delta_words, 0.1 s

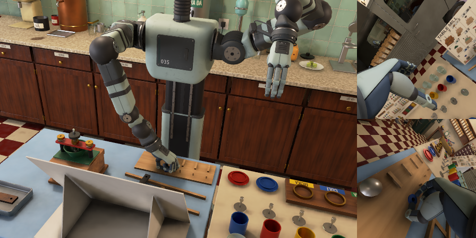R 0 768 918, 0 100 1, 97 0 -26, 11, tips 14 22 91, 15 54 92, 5 37 63, -8 34 56. L 262 331 762, 0 100 0, 25 0 97, 81, tips 13 10 103, 18 -89 104, 3 -89 105, -11 -90 102. Base. Camera 776, 3 51 86, 100 -6 0

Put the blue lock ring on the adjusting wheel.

R up 2 near 1 close 3t500501499i500498499m500500497r500500497 L right 0 tipaway 0 B500500500
